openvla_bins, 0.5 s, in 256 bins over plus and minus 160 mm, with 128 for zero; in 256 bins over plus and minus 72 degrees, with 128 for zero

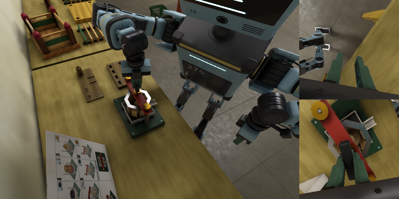R -56 -64 715, -3 61 79, 99 -9 11, 17. L 346 152 635, -3 61 79, -68 56 -46, 24. Base. Camera 1566, 3 -61 -79

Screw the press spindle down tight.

128 128 128 125 193 212 1 128 128 128 128 128 128 56 128 128 128
